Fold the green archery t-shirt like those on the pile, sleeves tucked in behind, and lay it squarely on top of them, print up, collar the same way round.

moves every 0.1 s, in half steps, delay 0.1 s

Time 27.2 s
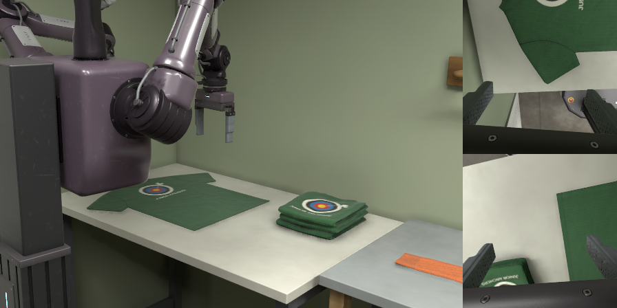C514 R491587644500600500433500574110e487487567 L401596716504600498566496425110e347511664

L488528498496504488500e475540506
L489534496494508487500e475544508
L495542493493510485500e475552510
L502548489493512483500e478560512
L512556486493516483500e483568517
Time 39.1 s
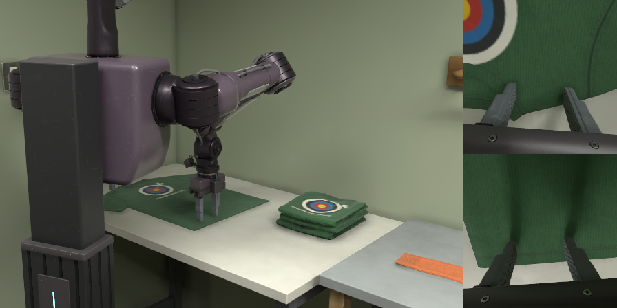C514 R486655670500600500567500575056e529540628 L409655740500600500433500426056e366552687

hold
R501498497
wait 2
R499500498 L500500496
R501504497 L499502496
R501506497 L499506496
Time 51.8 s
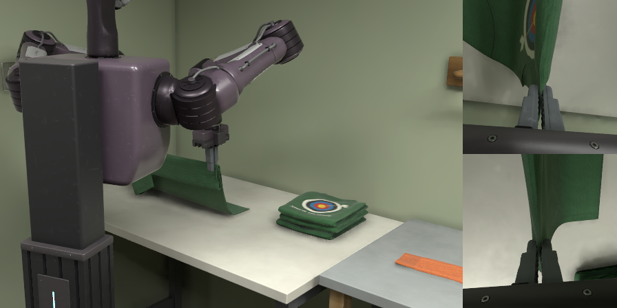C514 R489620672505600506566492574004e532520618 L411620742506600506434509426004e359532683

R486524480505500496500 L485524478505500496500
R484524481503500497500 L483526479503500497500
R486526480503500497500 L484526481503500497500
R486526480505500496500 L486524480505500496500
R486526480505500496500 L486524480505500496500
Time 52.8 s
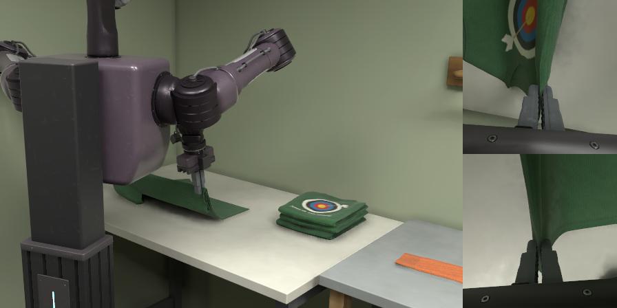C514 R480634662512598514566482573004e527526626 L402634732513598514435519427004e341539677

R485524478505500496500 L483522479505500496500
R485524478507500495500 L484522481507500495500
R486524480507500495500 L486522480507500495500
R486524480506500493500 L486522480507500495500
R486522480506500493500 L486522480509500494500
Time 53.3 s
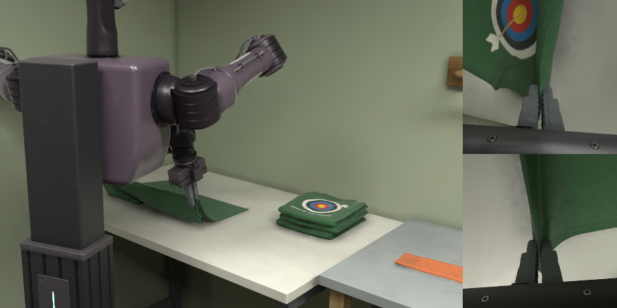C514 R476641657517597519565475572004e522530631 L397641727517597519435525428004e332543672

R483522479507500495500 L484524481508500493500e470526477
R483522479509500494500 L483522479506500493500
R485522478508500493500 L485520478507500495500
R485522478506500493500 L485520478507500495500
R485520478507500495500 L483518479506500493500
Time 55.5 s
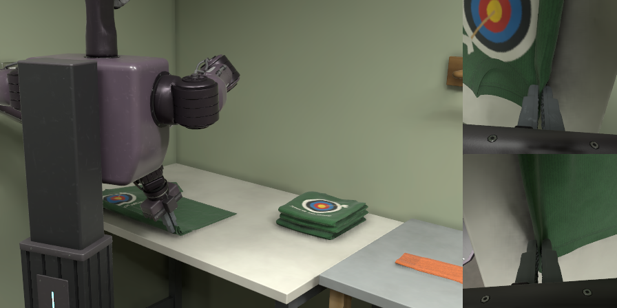C514 R463654643528591531561458568010e494544645 L384654713528591531440542432004e314553651

hold
L501498497
hold
hold
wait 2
R499498496 L500498496501500502500
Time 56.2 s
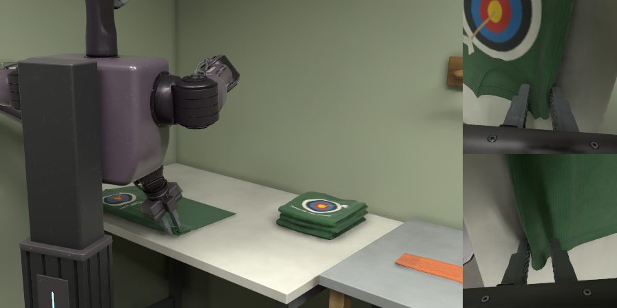C514 R463654643528591531561458568024e494544645 L384654713528591531440542432024e314553651

R496496495496500501500 L497496493497500503500
R494494490493500505500 L494494490493500505500
R493494488492500507500 L493492488492500507500
R490490485489500511500 L492490484491500510500
R488486485488500513500 L489486483487500511500
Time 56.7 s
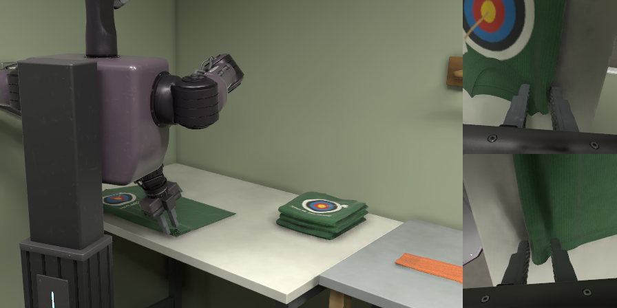C514 R461653641523594525563466570024e499543644 L383653711523594526437535430024e314552652

R488484485487500511500 L489482483485500512500
R488480485485500512500 L488478485486500514500
R490476487485500512500 L489474487486500514500
R493474488486500514500 L493472488486500514500
R500470494487500511500 L500470494487500511500
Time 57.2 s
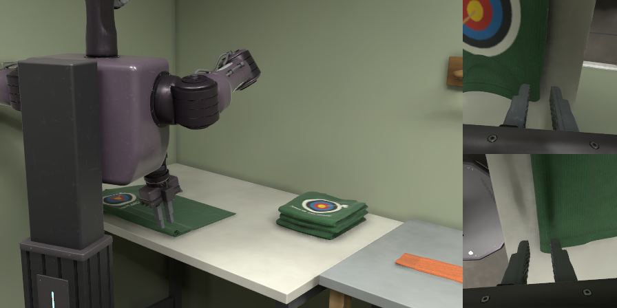C514 R458647637511599513566483574024e511539639 L379647707511599513434517427024e317550657

R505468502489500511500 L507468502488500509500
R513468510490500508500 L513466512490500508500
R519470521492500507500 L521468520490500508500
R525478525494500507500 L525478525492500507500
R528488528493500505500 L528488528496500506500e550482545
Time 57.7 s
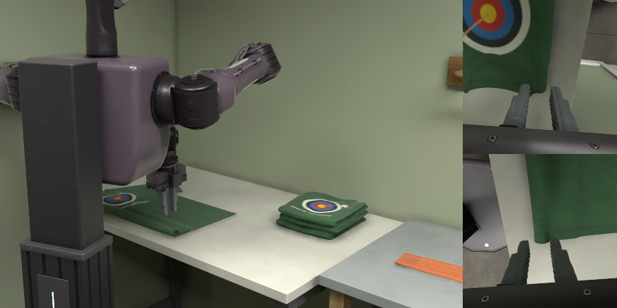C514 R462639642503600504566495575024e523534632 L383640712504600504434505425024e326547666

R529496530 L529494530497500503500
R532500533499500503500 L530496533
R535500536499500503500 L534500536499500503500
R537502539 L539502539499500503500
R540504542498500501500 L541504540
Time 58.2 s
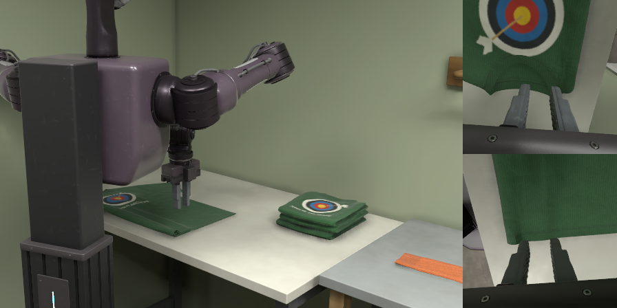C514 R470639652501600501566498575024e530533627 L392639722501600501433501425024e339544676

R540506542 L540504542
R536506537e505498496 L536504537498500501500
R531506531501502502500e501500497 L529504531
R522504524 L521504522
R515502511500500500500 L513502512
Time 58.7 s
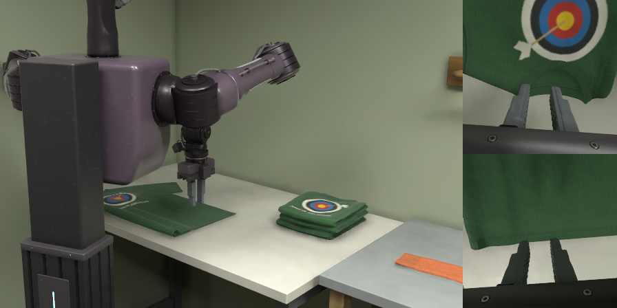C514 R480641662500600500567500574024e532533625 L401641732500600500433500425024e352545683

R506500504 L509498505
hold
hold
hold
R505500502500500500532 L503500501501500502532
R509502507 L507502506
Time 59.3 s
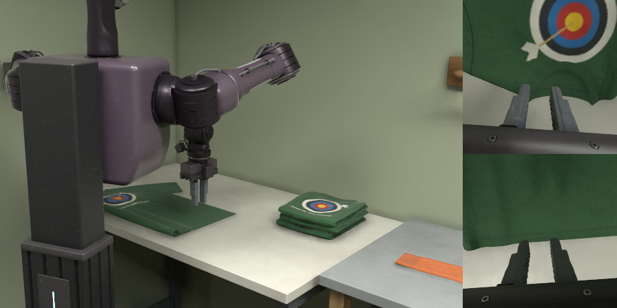C514 R480641663500600500567500574024e532534625 L402641733500600500434500425024e354546683

R514504514 L514504514
R519508521 L520506518
R522510524 L521510520
R521512522 L521512520
R518516519 L520514518
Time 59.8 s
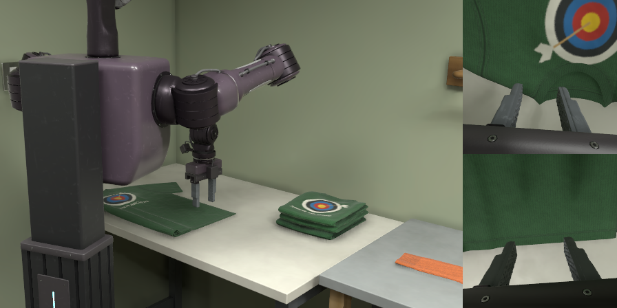C514 R485644668500600500567500574056e532535625 L407644738500600500433500425055e362548686

R517518515 L517514515
R513518512 L513518512
R511518511 L512518508
R509524507 L509524505
R509528505 L506526504
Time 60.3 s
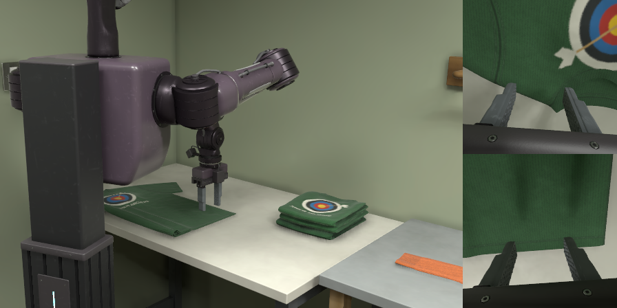C514 R489649673500600500567500574056e531539627 L411649742500600500433500425056e370552687

R503526503 L503526503
R501522502 L503522501
R501518497 L501516497
R501516497 L500514496
R501512497 L500510496
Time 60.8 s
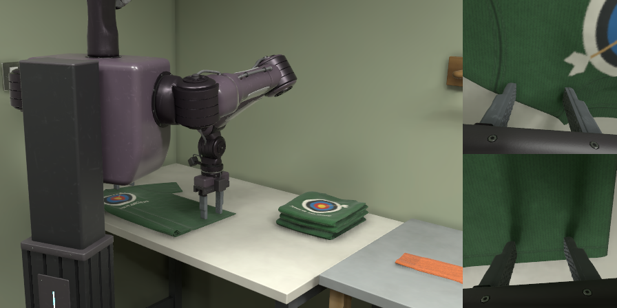C514 R490656674500600500567500574056e530543628 L412656743500600500433500425056e372555687

R501508497 L501506497
L499504498
R501502497
hold
hold
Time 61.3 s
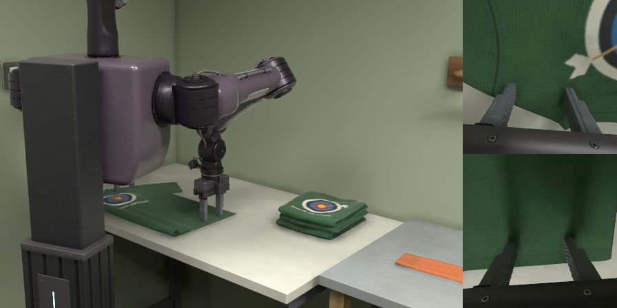C514 R490657674500600500567500574056e530543629 L412657743500600500434500425056e373556687

hold
R501502497500500500497 L500502496500500500497
R501502497500500500496 L500502496500500500496
R501502497500500500508 L499502496500500500508
hold
R501502497500500500497 L499502496500500500497
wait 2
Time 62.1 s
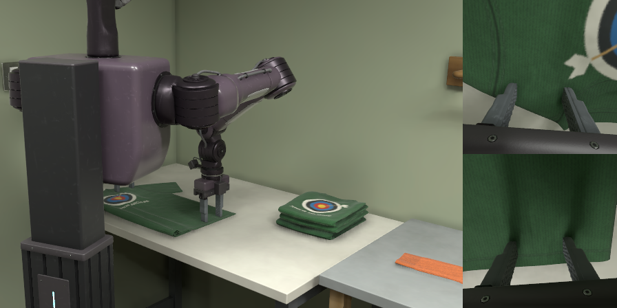C514 R490657674500600500567500575054e530543629 L412657743500600500434500425054e373556687

hold
L500502496500500500497
R499502498500500500497
L500502496500500500497
R501502497500500500497
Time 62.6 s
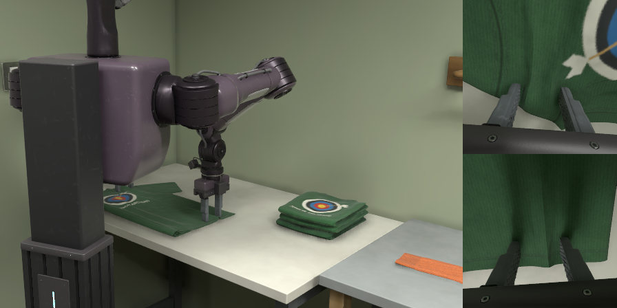C514 R490657674500600500567500575047e530543629 L412657743500600500434500425043e373556687

L499502496500502500497
R501502497500500500497
L500502496500500500497
R501502497500500500497
L500502496500500500497
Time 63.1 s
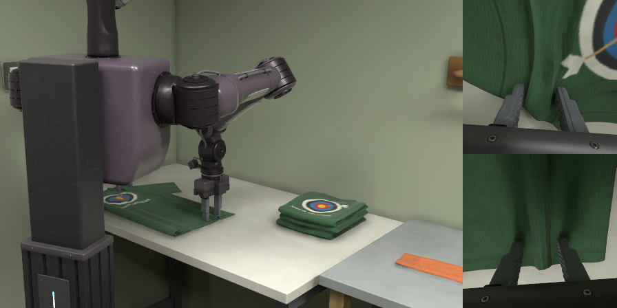C514 R490657674500600500567500575038e530543629 L412657743500600500433500425038e373556687

R501502497500500500497
L499502496500500500497
R501502497500500500497
L499502496500500500497
R501502497500500500497
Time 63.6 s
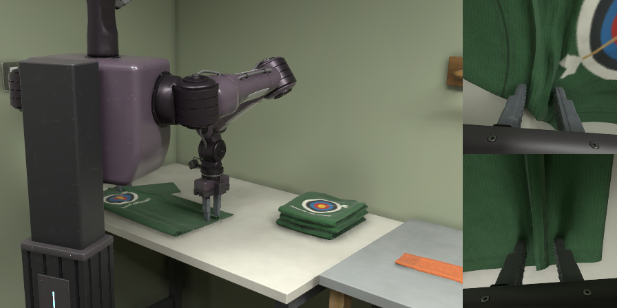C514 R490657674500600500567500575032e530543629 L412657743500600500433500425029e373556687

L500502496500500500497
R501502497500500500497
L500502496500500500497
R501502497500500500497
L499502496500500500497
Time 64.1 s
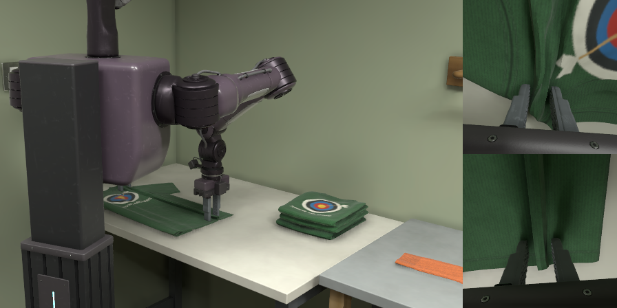C514 R490657674500600500566500575024e530543629 L412657743500600500433500425024e373556687

R501502497500500500497
L499502496500500500497
R499502496500500500497
L500502496500500500497
R501502497500500500497
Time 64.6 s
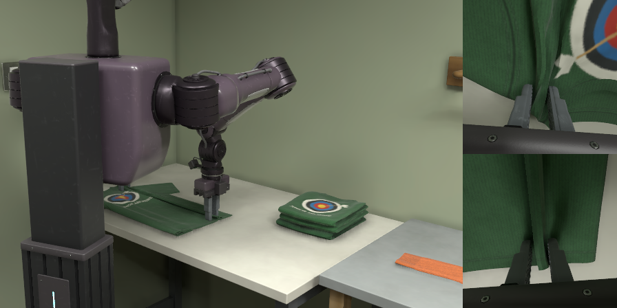C514 R490657674500600500566500575019e530543629 L412657743500600500433500425015e373556687

L500502496500500500497
R501502497500502500497
L499502496500500500497
R501502497500500500497
L499502496500500500497
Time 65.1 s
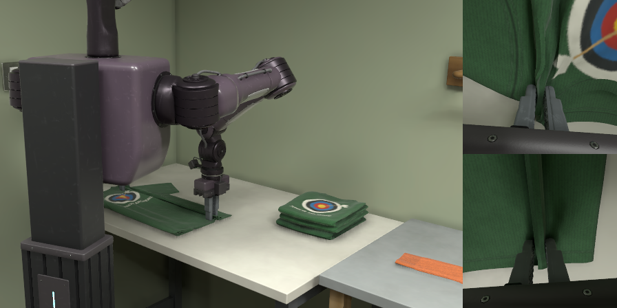C514 R490657674500600500567500574011e530543629 L412657743501600500434501425009e373556687

R500502496500500500497
hold
hold
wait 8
R500500496498500501497 L498498494501500502497
R499496496 L498494494
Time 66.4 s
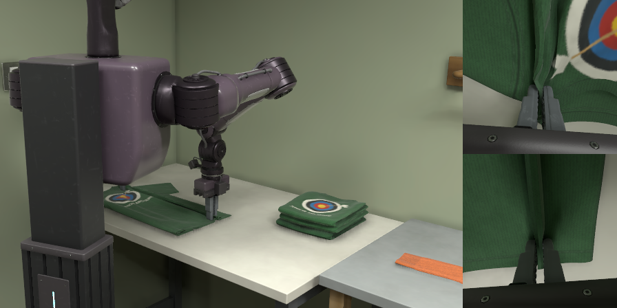C514 R490657674500600500567500574007e530543628 L412657743500600500434501425005e372556687

R498490494 L497490493
R497482493 L495482493
R496476491 L494476491
R494472490 L494470490
R493470488 L493468488e492480501
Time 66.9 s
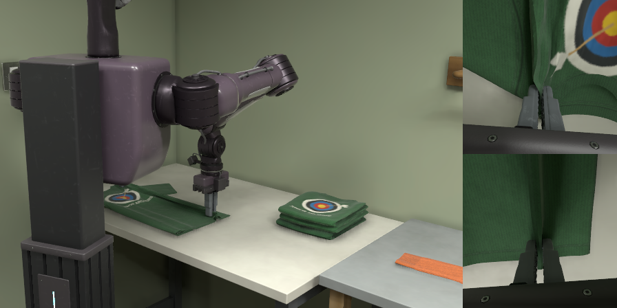C514 R488652672500600500567500574007e531541627 L411652742500600501434501425004e369553687

R493466488 L491466488e491478499
R490464487 L490464487
R490464487500500500497 L489464487
R490466485 L488466485
R489466483 L488464485498500501500
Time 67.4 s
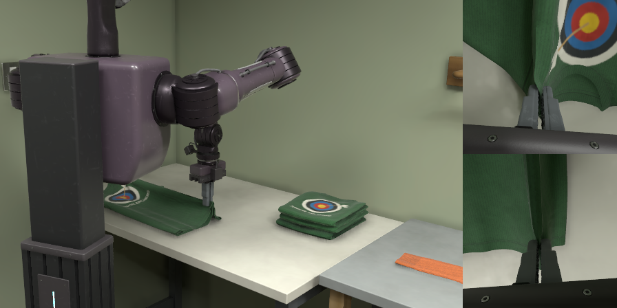C514 R486643669499600500567500574003e532535625 L408643739500600501434501425004e362547686

R489466483 L490464485
R487466484 L490464485
R486466482e494478496 L489466483
R486468480 L486466482
R486468482 L486468480e482482492
